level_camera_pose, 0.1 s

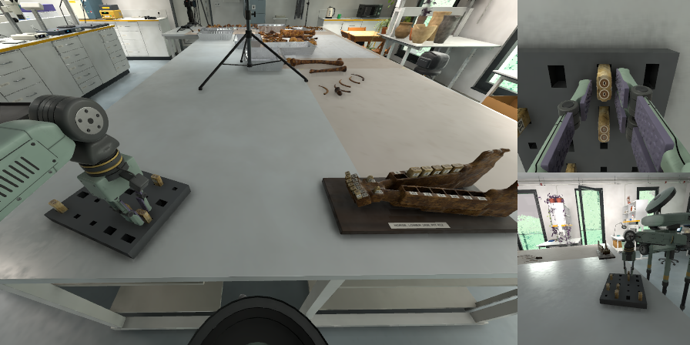R -295 390 279, 0 100 0, -35 0 -94, 26. Base. Head -1 43. Camera 451, 0 68 73, 100 0 0
R426598320500600500465500406026 B500500500 E500500

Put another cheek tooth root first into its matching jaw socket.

R426598320500600500465500406010
